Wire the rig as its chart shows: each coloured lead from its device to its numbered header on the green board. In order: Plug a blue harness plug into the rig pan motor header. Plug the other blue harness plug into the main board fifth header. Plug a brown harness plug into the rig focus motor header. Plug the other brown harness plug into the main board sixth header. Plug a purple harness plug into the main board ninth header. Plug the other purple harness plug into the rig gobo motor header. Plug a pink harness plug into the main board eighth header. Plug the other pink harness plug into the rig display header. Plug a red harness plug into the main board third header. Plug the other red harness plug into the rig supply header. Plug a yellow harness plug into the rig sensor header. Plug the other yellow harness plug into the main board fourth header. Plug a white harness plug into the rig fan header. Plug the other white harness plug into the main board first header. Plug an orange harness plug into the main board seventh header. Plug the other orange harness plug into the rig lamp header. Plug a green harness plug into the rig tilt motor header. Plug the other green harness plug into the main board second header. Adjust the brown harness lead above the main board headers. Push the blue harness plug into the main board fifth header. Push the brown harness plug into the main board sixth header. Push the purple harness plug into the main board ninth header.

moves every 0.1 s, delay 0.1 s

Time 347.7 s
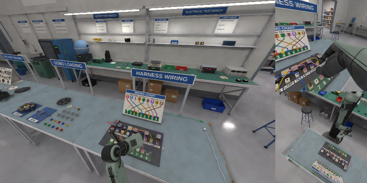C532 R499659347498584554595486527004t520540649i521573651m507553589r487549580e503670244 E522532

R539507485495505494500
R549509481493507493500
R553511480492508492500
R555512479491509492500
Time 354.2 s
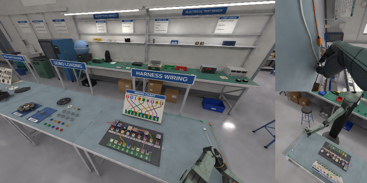C532 R650711283486565425597495477002t519541648i521571651m508554576r487551568e564640281 E522532

R498498499505500494500t502517495
R498495499506500493500
R499492499506501492500
R499487499507501492500t503516495i503483494
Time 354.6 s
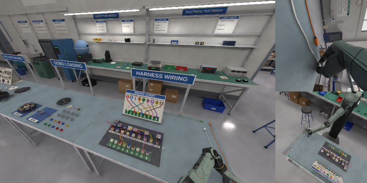C532 R649710283491571430596489476002t518541648i521570651m508554576r487552567e559647276 E522532

R499483499508500491500t503518494i503481493
R498479499512501491500t503516495i503483494
R497476499515503492500t503518494i503481493
R497474499517503493500
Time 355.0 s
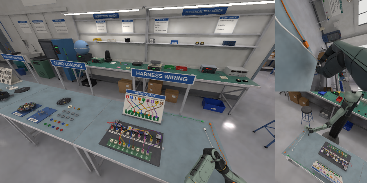C532 R649702283501582443594480472002t519541648i521570651m508554576r487552567e551654270 E522532

R498472499518503494500
R498470499519503495500
R497467500522502495500
R496463500525501495500
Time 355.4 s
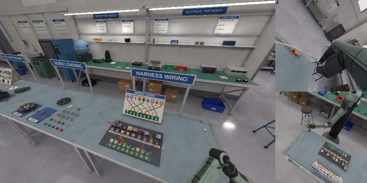C532 R648690284507595469591481463002t519541648i521570651m508554576r487552567e545659263 E522532

R496458500526500496500
R495452501527498496500
R494447502528496496500
R493444503526494495500
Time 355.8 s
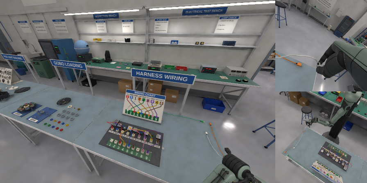C532 R646670286515598510590490458002t519541648i521570651m508554576r487552567e543662256 E522532

R493441503524492495500
R493440504521491495500
R492441504519490494500
R492441505517489493500
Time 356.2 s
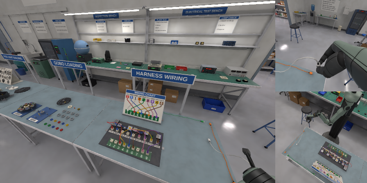C532 R643644289520587544594495467002t519541648i521570651m508554576r487552567e546661251 E522532

R491440506515488493500
R485442508513486493500
R478448510511486492500
R468473515508490495500
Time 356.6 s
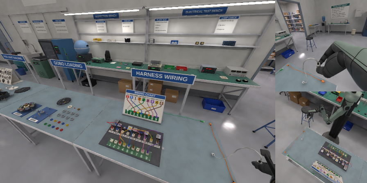C532 R637618293519573565598489484002t519541648i521570651m508554576r487552567e555658248 E522532

R457503521505494499500
R453524526503498502500
R455533528501500505500
R459537529500499506500t503516495i503483493
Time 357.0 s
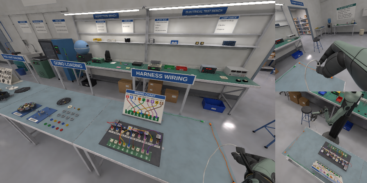C532 R618620303516569571599488490002t519541648i521570651m508554576r487552567e545662248 E522532

R461539528499499506500t503513496i503485495m500500499
R461537528497499505500t503512496i502486495
R459536528497498505500t502510498i501489497
R455533527497497505500t502509498i501490497
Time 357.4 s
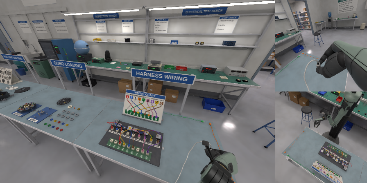C532 R600636316509572569600496491003t519540648i521570651m508554575r487552567e524668247 E522532

R452529524497497504500t502511497i502488496
R451525521498497504500t502513496i502486495
R451522519498497504500t503515495i503485495
R451518518498496503500t503517494i503483494
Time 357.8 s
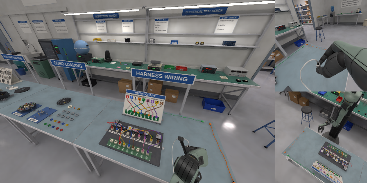C532 R579649326502575566600502494003t519540649i521570651m508554575r487552567e511670240 E522532

R451516516498496503500t503519494i503482493
R451514515499496503500
R452512514499495503500t503518494
R452512513499495502500
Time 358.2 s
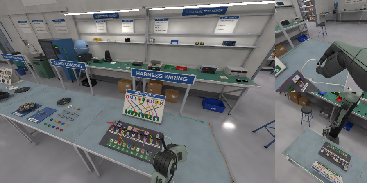C532 R557656333497576564600505499002t519541648i521570650m508554575r487552567e506670233 E522532

R452511513500495502500
R451509512501495502500
R450508512501495502500
R450508511501495501500
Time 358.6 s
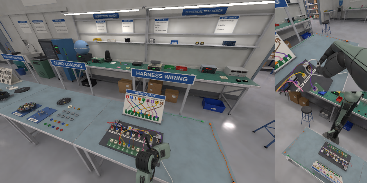C532 R535660338492576564600506505002t519541648i521570650m508554575r487552567e507670229 E522532

R450508511501496501500
R449507512502496501500
R448507513502496501500
R447509515502498501500
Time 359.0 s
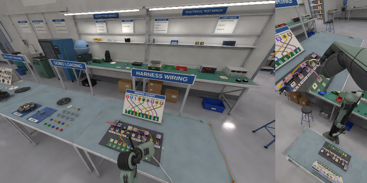C532 R512664343489575566599506511002t519541648i521569650m508554575r487552567e509670230 E522532

R445509517503499501500
R443510520504500501500
R443511523504501500500
R446512527504503500500
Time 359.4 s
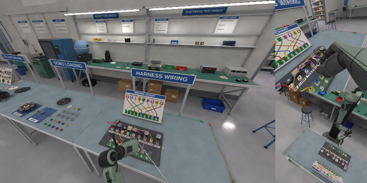C532 R488668352489571570599505511002t519541648i521570650m508554575r487552567e505670240 E522532

R450513532505505500500
R462513538504507501500
R476514544503509502500
R489515548501509503500
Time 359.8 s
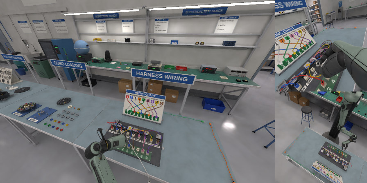C532 R469674367497566575600504501002t519541648i521570650m508554575r487552567e492667255 E522532

R499516550499508504500
R505518549498508504500
R506523539495507501500
R504528528492505498500
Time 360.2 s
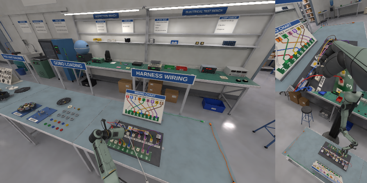C532 R468682388504567574599508488002t520541648i521570650m508554575r487552567e482660273 E522532

R503528517491503497500
R502524508492501496500
R501516502494500497500
R501506500497499499500
